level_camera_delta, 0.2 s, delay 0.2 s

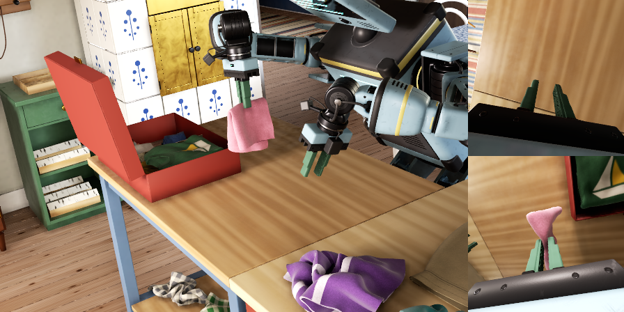R -34 561 1742, 2 99 -14, -51 13 85, 10. L 111 663 1484, -38 91 17, 84 26 48, 29. Base. Camera 791, -4 38 93, 99 11 0

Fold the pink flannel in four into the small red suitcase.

R499500501500500500496 L499500501500500500500 B514452501
